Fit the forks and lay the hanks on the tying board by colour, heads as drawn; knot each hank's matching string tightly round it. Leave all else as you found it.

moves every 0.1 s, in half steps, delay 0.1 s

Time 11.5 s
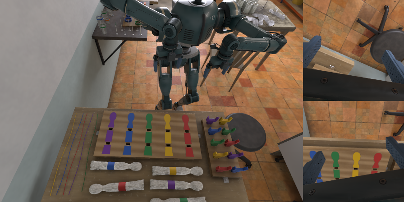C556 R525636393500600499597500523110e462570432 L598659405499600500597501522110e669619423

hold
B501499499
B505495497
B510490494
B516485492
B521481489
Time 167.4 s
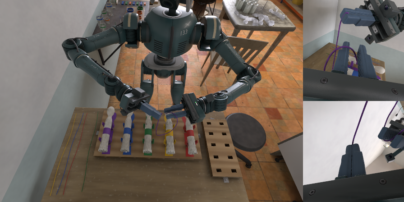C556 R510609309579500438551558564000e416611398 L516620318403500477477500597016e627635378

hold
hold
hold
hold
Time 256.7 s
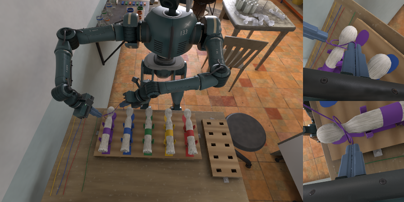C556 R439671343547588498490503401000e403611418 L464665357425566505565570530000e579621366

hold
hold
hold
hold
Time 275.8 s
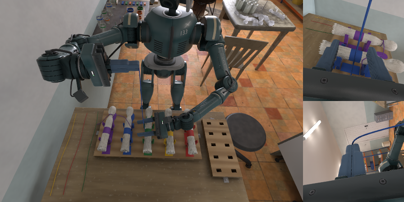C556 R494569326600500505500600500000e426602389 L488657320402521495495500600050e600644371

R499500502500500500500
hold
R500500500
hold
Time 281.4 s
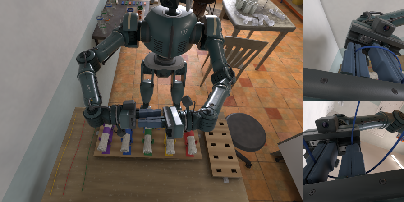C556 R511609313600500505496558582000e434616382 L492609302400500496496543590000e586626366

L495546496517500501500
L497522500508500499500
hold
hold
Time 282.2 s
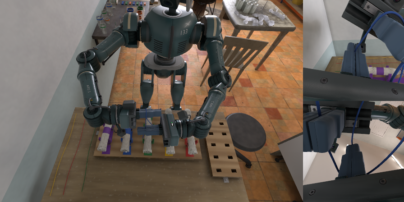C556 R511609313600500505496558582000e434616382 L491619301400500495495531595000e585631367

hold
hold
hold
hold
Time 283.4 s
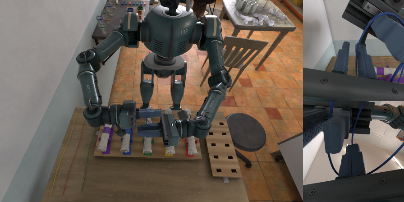C556 R511609313600500505496558582000e434616382 L491619301400500495495531595016e585631367

L523500500507500500500
L549500502517500501500
R501500498500506500500 L568502504523500503500
R502500497500514500500 L574502506524500501500
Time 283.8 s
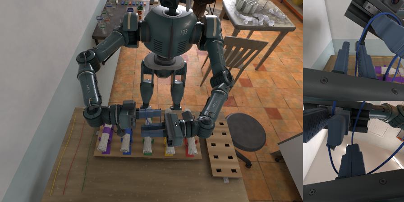C556 R511609313600500505496558582000e434616382 L496619301400500495495525597016e590632367

R499500494501524498500 L567502511522500501500
R498500493501532498500 L561504516519500502500
R498500493500536500500 L545504520516498502500e563506516
R498500493500534503500e459490534 L530500523510494500500e558508516
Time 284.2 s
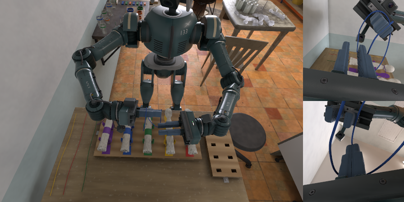C556 R511609312599499489510557581000e427617387 L510620303400500495495509599016e604635369

R498500493500534500500 L515500529506490499500e555510520
R499498492500536500500 L509500532504486501500
R498502493500536500500 L506502535504486501500
R496500492500536500500 L506502538504486501500
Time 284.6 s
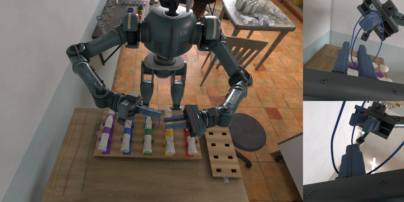C556 R511609310593500463530557576000e419615393 L515620309401500487487503599016e616636373

R496500492500536500500 L504500538503486502500
R495500494500534500500 L503500535502488501500
R495500496500522500500 L503498522502492501500
hold
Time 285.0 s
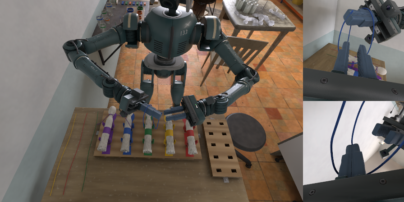C556 R510609309581500441549557566000e416613397 L516620317403500477477500597016e626636377

hold
hold
hold
hold
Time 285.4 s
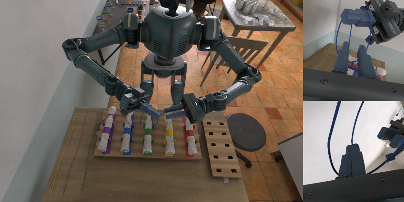C556 R510609309578500438551557564000e415612398 L516620318403499476476500597016e627635378

hold
hold
hold
hold
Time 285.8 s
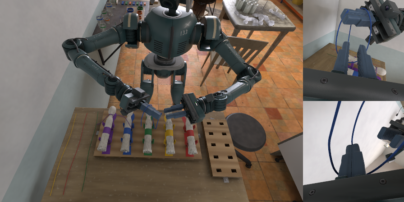C556 R510609309578500438551557564000e416612398 L516620318403499476476500597016e627635378

hold
hold
hold
hold
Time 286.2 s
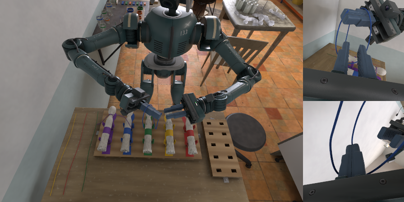C556 R510609309579500438551557564000e416612398 L516620318403499476476500597016e627635378

hold
hold
hold
hold
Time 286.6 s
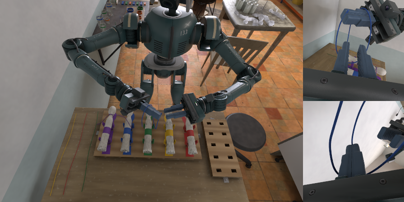C556 R510609309579500438551557564000e416612398 L516620318403499476476500597016e627635378

hold
hold
hold
hold
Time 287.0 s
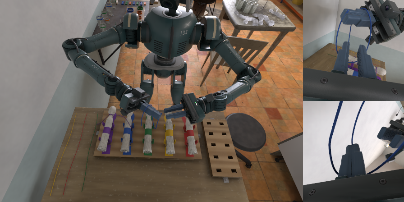C556 R510609309579500438551557564000e416612398 L516620318403499476476500597016e627635378

hold
hold
hold
hold
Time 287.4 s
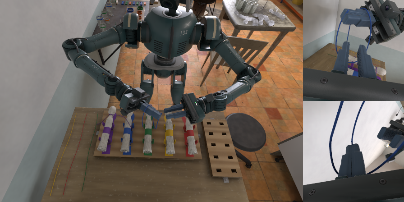C556 R510609309579500438551557564000e416612398 L516620318403499476476500597016e627635378

hold
L461506482501500498500
L426512469
L428510473
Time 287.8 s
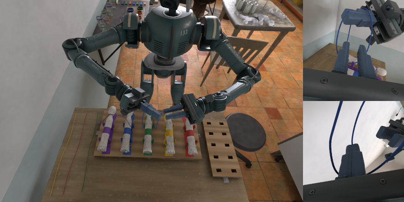C556 R510609309579500438551557564000e416612398 L514620317403500476476500597016e624635376

L452504484498500499500
L447500487
L429500484
L432500483
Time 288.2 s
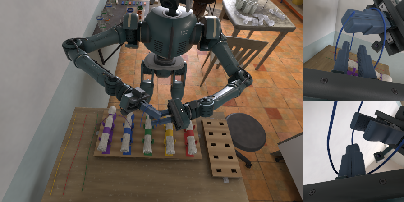C556 R510609309579500438551557564000e416612398 L500621312403500477477500597016e612635371

L455500486
L480500493
hold
hold
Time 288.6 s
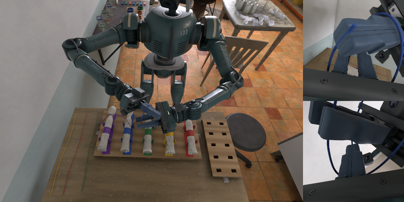C556 R510609309579500438551557564000e416612398 L489621310403500477477500597016e601634368

hold
hold
hold
hold
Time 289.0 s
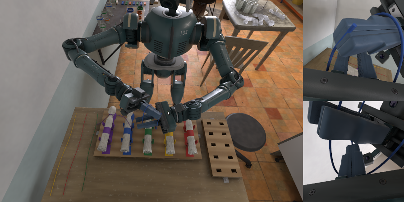C556 R510609309579500438551557564000e416612398 L489621310403500476476500597016e601634368

L501500498
hold
hold
hold
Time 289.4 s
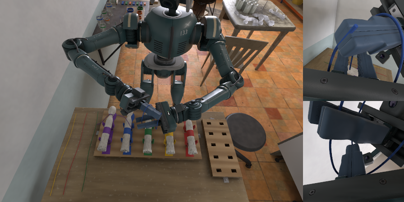C556 R510609309579500438551557564000e416612398 L490621309403500476476500597016e601634368

hold
hold
hold
hold
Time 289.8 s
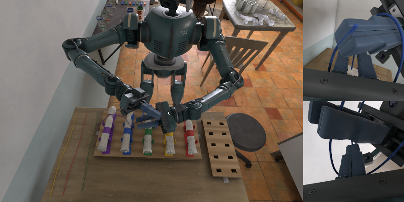C556 R510609309579500438551557564000e416612398 L490621309403500476476500597016e601634368

hold
hold
hold
hold
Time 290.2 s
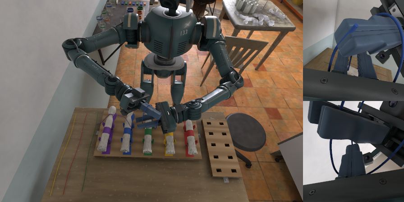C556 R510609309579500438551557564000e416612398 L490621309403500476476500597016e601634368

hold
hold
hold
hold
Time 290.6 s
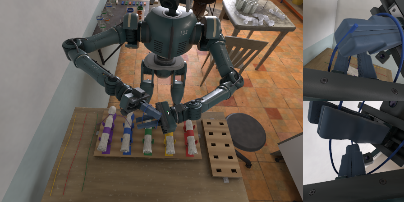C556 R510609309579500438551557564000e416612398 L490621309403500476476500597016e601634368

hold
hold
hold
hold
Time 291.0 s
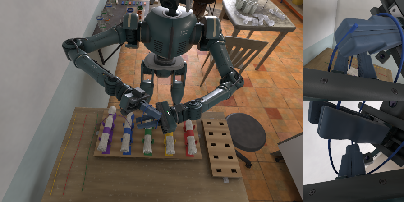C556 R510609309579500438551557564000e416612398 L490621309403500476476500597016e601634368

L500500500500500500484
hold
hold
hold
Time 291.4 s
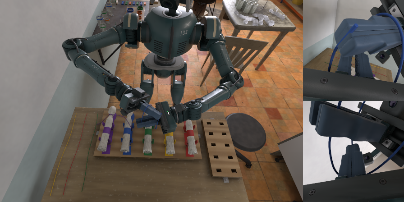C556 R510609309579500438551557564000e416612398 L490621309403500476476500597003e601634368

hold
hold
L502500501
R500500500498498506500 L523498510
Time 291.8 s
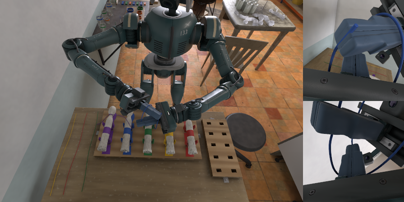C556 R510609309579500438551557564000e416612398 L490621309403500476476500597000e601634368

R500500500496496515500 L551496519
R503498500495492524500 L567494524
R503498500495488526500 L569494528
R497500500494486531500 L563494526
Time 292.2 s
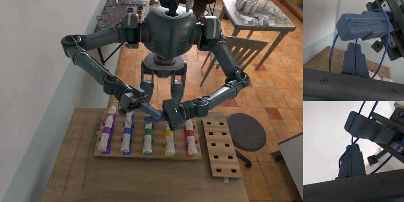C556 R510609309580506441543563564000e416606398 L499621313403500476476500597000e611634371

R496502502493484532500 L559496525
R494506508492482534500 L548498526497502498500
R487512513490480533500 L533500525494506495500e533492515
R483514519489478532500 L520504523488510489500
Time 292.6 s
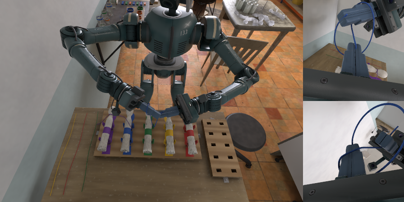C556 R510610309583522450519574564000e419596398 L511620318403501476476501597000e623634376

R480516523488478529500 L510506520483512482500
R481518525487476527500 L505508519480512480500
R478520529487476527500 L503508520480512480500
R477522530487476527500 L500510523480512480500
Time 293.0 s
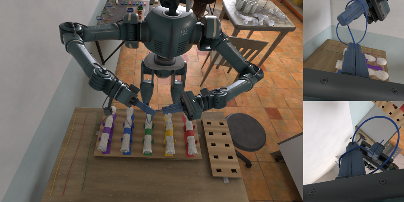C556 R506613314584537461492581558000e419594399 L514621323402509483485514598000e627630377

R476524532488476529500 L499510524480514480500
R475524533487478530500 L497512528482514481500
R473526535485476529500 L495516529480512480500
R475528536485476526500 L495518534481512483500
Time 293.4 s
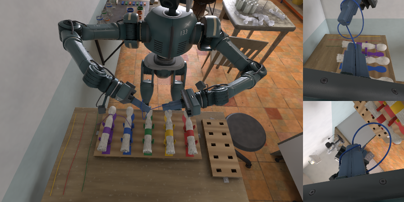C556 R501618321581551471465581546000e418592401 L514623328403522490497530595000e627626376

R478528536486476525500 L496518535482512484500
R481526535484474521500 L493520535484512485500
R481524531482470517500 L495518534484512488500
R481524531481470515500 L492516534484512491500
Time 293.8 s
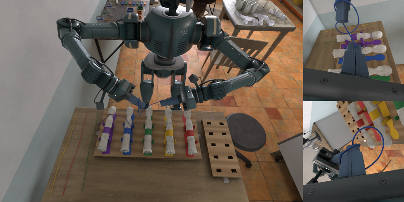C556 R496624329575562478444578529000e415593404 L513627335406532495510542590000e628623377

R482524534481470515500e489504514 L493518535484512491500
R483524535481468515500 L491520538484512491500
R482526534481468515500 L491522541484512491500
R482528534481470515500 L491522541484510491500
